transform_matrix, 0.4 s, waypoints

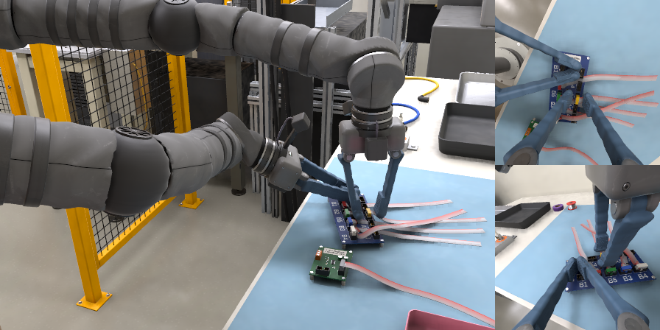R 701 160 29, 88 -2 -47, -2 -100 0, 0. L 720 101 32, 4 0 -100, 100 -2 4, 22. Camera 497 -659 505, 2 90 -44, 100 -4 -3
right matrix: 0.468 -0.024 0.883 0.701 -0.014 -1.000 -0.020 0.160 0.884 -0.003 -0.468 0.029; gripper: 0.000
left matrix: 0.022 0.999 0.044 0.720 1.000 -0.022 0.002 0.101 0.003 0.044 -0.999 0.032; gripper: 0.022

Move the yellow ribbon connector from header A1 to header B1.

right matrix: 0.495 -0.024 0.868 0.698 -0.011 -1.000 -0.021 0.157 0.869 0.001 -0.495 0.006
left matrix: 0.022 0.999 0.041 0.722 1.000 -0.022 -0.005 0.101 -0.004 0.041 -0.999 0.027; gripper: 0.000
